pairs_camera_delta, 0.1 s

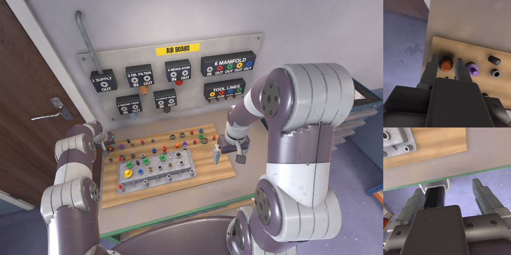R 142 113 692, 0 65 76, 97 -17 15, 94. L -441 101 980, -8 43 90, 96 -21 18, 34. Base. Camera 852, 0 -65 -76

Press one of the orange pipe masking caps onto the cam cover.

R: position x=+0 y=+0 z=+0 | L: position x=+1 y=+0 z=+0 rotation rx=+0.4 ry=+0.0 rz=+0.0 grip=-34 | base forward=+0 left=+0 turn_left=+0.0
